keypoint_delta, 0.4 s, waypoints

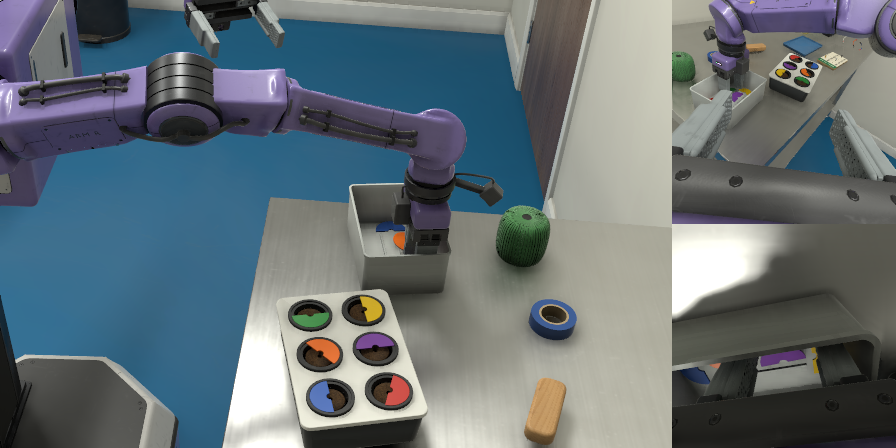R 164 848 1025, -1 100 -1, 11 -1 -99, 53. L -100 612 1232, 47 25 -84, -86 -5 -50, 94. Camera 869, 3 61 79, 100 -5 0

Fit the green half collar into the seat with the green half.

R451506497616472511610473510 L500500500
